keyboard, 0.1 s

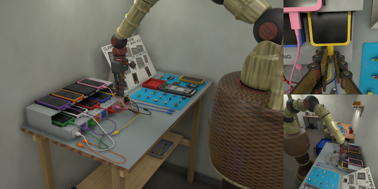R -108 592 1373, 1 100 0, 50 -1 87, 13. Base. Camera 662, 0 40 91, 100 -1 0

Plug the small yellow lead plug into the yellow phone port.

> z13
